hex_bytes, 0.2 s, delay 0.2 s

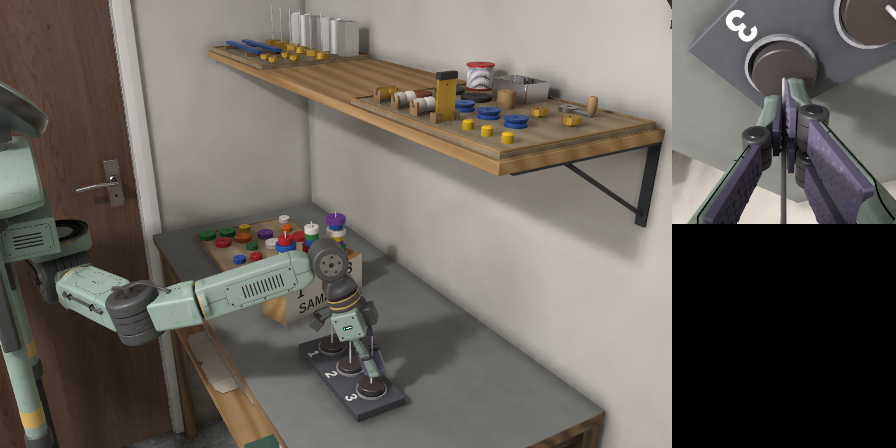R 59 747 1028, 34 94 -7, 19 0 98, 1. Base. Camera 822, -1 39 92, 100 2 0

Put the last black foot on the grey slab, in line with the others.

800800800800800800D49800800800
